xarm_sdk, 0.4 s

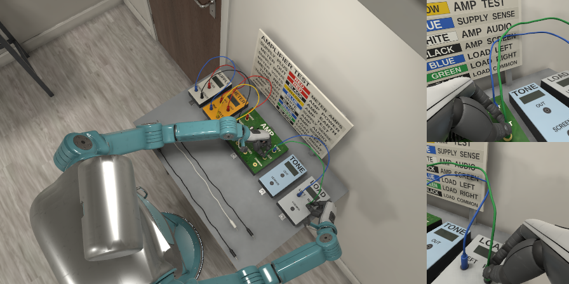R 623 -270 84, -2 54 -84, 100 7 2, 0, tips 17 35 125, 17 49 125, 6 44 67. L 613 -6 81, -1 -54 -84, -100 4 -2, 0, tips 17 -37 124, 17 -53 125, 6 -44 66. Base. Camera 184 -246 1348, 21 29 -93, 81 -59 0
right.set_servo_cartesian([623.0, -270.3, 84.2, 178.8, -32.8, 94.5])
right.set_gripper_position(0)
right.move_thumb(17.3, 34.7, 125.3)
right.move_index(17.2, 49.3, 124.9)
right.move_middle(6.1, 43.7, 67.2)
left.set_servo_cartesian([612.6, -6.4, 81.4, -178.9, -32.7, -93.1])
left.set_gripper_position(0)
left.move_thumb(17.1, -36.9, 124.3)
left.move_index(16.7, -52.9, 125.0)
left.move_middle(6.3, -43.7, 66.1)
base.move(0.0, 0.0, 0.0)

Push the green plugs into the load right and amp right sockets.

right.set_servo_cartesian([620.0, -270.5, 67.6, 180.0, -32.4, 94.0])
right.set_gripper_position(3)
right.move_thumb(16.0, 46.8, 122.1)
right.move_index(18.1, 42.7, 122.0)
right.move_middle(6.0, 43.7, 65.6)
left.set_servo_cartesian([610.0, -4.5, 67.3, -180.0, -32.0, -92.5])
left.move_thumb(15.4, -42.6, 122.9)
left.move_index(17.4, -47.7, 123.1)
left.move_middle(6.3, -44.4, 66.2)
base.move(0.1, 0.1, 0.0)
